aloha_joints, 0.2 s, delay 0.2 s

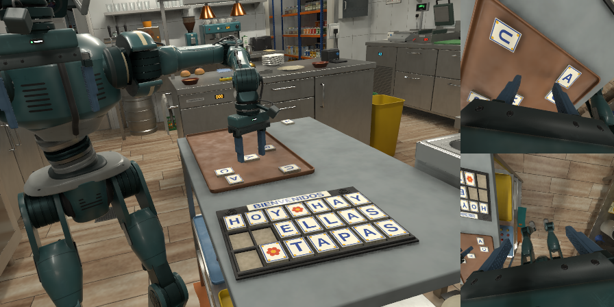R joints 99 21 -67 95 -78 115 -101, 412 -61 302, 0 0 -100, 0 -100 0, 110. L joints 89 96 -101 127 83 -80 31, 298 403 59, 0 0 -100, 0 -100 0, 64. Torso joints 409. Base. Camera 1008 -114 404, -79 50 -36, 56 82 -9
[1.549, 1.683, -1.764, 2.215, 1.446, -1.395, 0.542, 0.58, 1.730, 0.365, -1.168, 1.665, -1.360, 2.007, -1.764, 1.00, 0.409, 0.000, 0.000, 0.000]

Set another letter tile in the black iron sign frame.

[1.543, 1.965, -1.815, 2.277, 1.407, -1.362, 0.078, 0.58, 1.729, 0.367, -1.170, 1.668, -1.361, 2.005, -1.764, 1.00, 0.410, 0.000, 0.000, 0.000]
